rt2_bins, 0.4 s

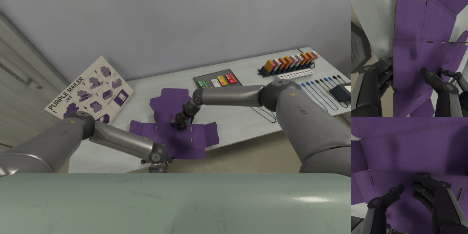R 499 -7 24, 0 33 -94, 0 -94 -33, 17, tips 0 -20 145, 23 16 146, 0 15 145, -23 14 145. L 330 67 34, 55 0 -84, 84 0 55, 50, tips 0 34 145, 23 -34 147, 0 -34 147, -23 -34 146. Base. Head 0 60. Camera 120 -1 800, 50 0 -87, 0 -100 0

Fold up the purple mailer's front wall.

0 128 128 128 128 128 128 206 128 128 128 128 129 128 128 130 129 128 131 129 132 127 141 128 128 128 171 128 122 126 128 130 127 128 130 127 128 130 128 128 128 128 128 128
